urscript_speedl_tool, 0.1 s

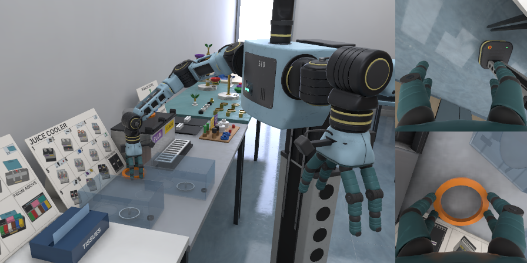R -257 646 1335, 0 100 0, 32 0 -95, 88, tips 19 -51 132, 19 53 132, -19 52 132, -19 -53 132. L 236 300 509, 0 100 0, -31 0 95, 112, tips 19 66 131, 19 -66 131, -19 -66 131, -19 66 131. Base. Camera 677, 1 33 94, 100 -2 0

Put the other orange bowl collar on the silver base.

speedl(in_tool([0.000, -0.027, -0.250, 0.01, -0.01, 0.09]), a=5) # right
rq_move(87) # right
set_thumb([0.000, 0.000, 0.000]) # right
set_index([0.000, 0.000, 0.000]) # right
set_middle([0.000, 0.000, 0.000]) # right
set_ring([0.000, 0.000, 0.000]) # right
speedl(in_tool([0.000, 0.000, 0.000, 0.00, 0.00, 0.00]), a=5) # left
rq_move(0) # left
set_thumb([0.000, 0.000, 0.000]) # left
set_index([0.000, 0.000, 0.000]) # left
set_middle([0.000, 0.000, 0.000]) # left
set_ring([0.000, 0.000, 0.000]) # left
set_base([0.000, 0.000, 0.00])
